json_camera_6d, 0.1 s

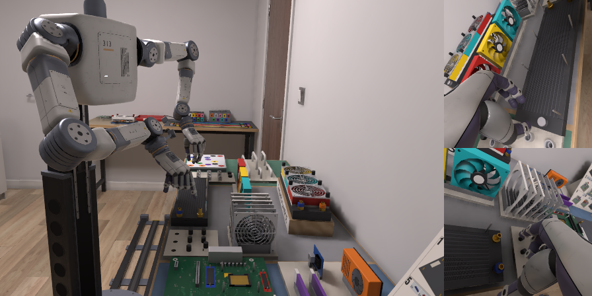R -137 143 1075, 0 97 26, 89 12 -45, 67, tips 15 -9 124, 18 104 125, 6 44 82, -10 40 66, -22 39 59. L -131 49 1454, -3 97 22, -67 -19 72, 28, tips 15 -25 124, 24 -68 126, 6 -68 125, -10 -40 66, -21 -39 59. Base. Camera 1299, 3 -97 -22
{"right": {"position": [-0.137, 0.143, 1.075], "rotation": [0.465, -0.225, 0.857, 0.886, 0.121, -0.449], "gripper": 0.067, "thumb": [0.015, -0.009, 0.124], "index": [0.018, 0.104, 0.125], "middle": [0.006, 0.044, 0.082], "ring": [-0.010, 0.040, 0.066], "little": [-0.022, 0.039, 0.059]}, "left": {"position": [-0.131, 0.049, 1.454], "rotation": [-0.740, 0.127, -0.660, -0.672, -0.188, 0.717], "gripper": 0.028, "thumb": [0.015, -0.025, 0.124], "index": [0.024, -0.068, 0.126], "middle": [0.006, -0.068, 0.125], "ring": [-0.010, -0.040, 0.066], "little": [-0.021, -0.039, 0.059]}, "base": [0.000, 0.000, 0.000]}

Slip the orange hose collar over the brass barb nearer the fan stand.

{"right": {"position": [-0.137, 0.143, 1.075], "rotation": [0.465, -0.225, 0.857, 0.886, 0.120, -0.449], "gripper": 0.071, "thumb": [0.015, -0.011, 0.124], "index": [0.015, 0.106, 0.124], "middle": [0.006, 0.044, 0.074], "ring": [-0.010, 0.040, 0.065], "little": [-0.022, 0.039, 0.060]}, "left": {"position": [-0.131, 0.049, 1.454], "rotation": [-0.740, 0.127, -0.660, -0.672, -0.188, 0.717], "gripper": 0.028, "thumb": [0.015, -0.025, 0.124], "index": [0.023, -0.068, 0.126], "middle": [0.006, -0.069, 0.125], "ring": [-0.010, -0.040, 0.066], "little": [-0.021, -0.039, 0.059]}, "base": [0.000, 0.000, 0.000]}
